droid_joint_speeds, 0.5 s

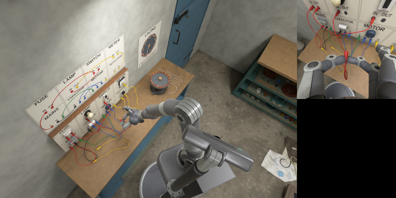R joints -39 14 -19 140 -59 -38 148, 476 291 1110, 36 61 -70, 79 -60 -13, 5, tips 0 -16 158, 30 95 176, 0 12 161, -30 95 176. Torso joints 887. Base. Camera -119 443 2381, 47 -26 -85, -38 -92 7

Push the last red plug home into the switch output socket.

[0.13, 0.13, 0.00, 0.00, 0.52, -0.19, 0.08, 1.00, 0.000, 0.000, 0.000, 0.000, 0.000, 0.000, 0.000, 0.000, 0.000, 0.000, 0.000, 0.000, 0.000, 0.000, 0.000, 0.000]
